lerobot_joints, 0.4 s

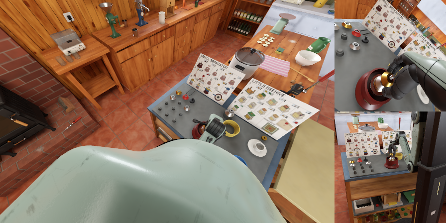R joints 10 -4 134 2 -94 -3, 492 -52 154, -1 -1 -100, 99 -12 -1, 51, tips 20 21 149, 30 91 150, 8 90 150, -14 52 67. Torso joints 697. Base. Camera 89 34 852, 45 26 -85, 50 -87 0
{"j1.pos": 10.5, "j2.pos": -3.9, "j3.pos": 134.3, "j4.pos": 1.5, "j5.pos": -93.7, "j6.pos": -3.2, "grip.pos": 44, "thumb_x.pos": 19.7, "thumb_y.pos": 20.8, "thumb_z.pos": 148.7, "index_x.pos": 30.5, "index_y.pos": 91.0, "index_z.pos": 149.9, "middle_x.pos": 7.9, "middle_y.pos": 90.4, "middle_z.pos": 150.0, "ring_x.pos": -13.5, "ring_y.pos": 52.2, "ring_z.pos": 67.2, "t1.pos": 696.9, "forward.pos": 0.0, "left.pos": 0.0, "turn_left.pos": 0.0}

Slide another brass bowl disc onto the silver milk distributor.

{"j1.pos": 10.3, "j2.pos": -7.4, "j3.pos": 129.8, "j4.pos": 1.4, "j5.pos": -85.6, "j6.pos": -3.2, "grip.pos": 32, "thumb_x.pos": 20.4, "thumb_y.pos": 29.7, "thumb_z.pos": 147.8, "index_x.pos": 30.7, "index_y.pos": 87.5, "index_z.pos": 149.8, "middle_x.pos": 7.9, "middle_y.pos": 85.8, "middle_z.pos": 148.8, "ring_x.pos": -13.5, "ring_y.pos": 52.3, "ring_z.pos": 67.2, "t1.pos": 696.9, "forward.pos": -0.2, "left.pos": 0.0, "turn_left.pos": 0.0}
